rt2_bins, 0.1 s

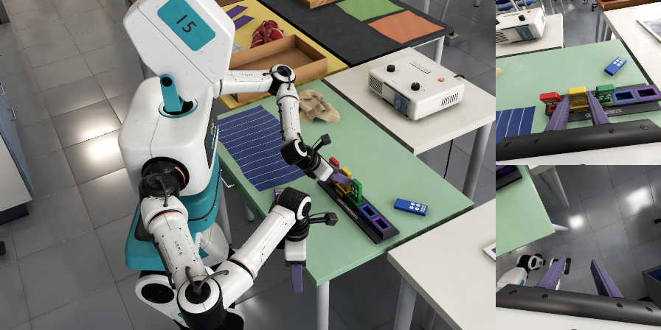R 361 -279 912, 0 0 -100, 0 -100 0, 62. L 511 179 829, 60 36 -72, 51 -86 0, 39. Base. Camera 384 -1108 1999, -10 75 -65, 99 6 -9

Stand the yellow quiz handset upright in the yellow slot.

0 128 128 128 128 128 128 131 128 128 128 127 127 129 195 128 128 128
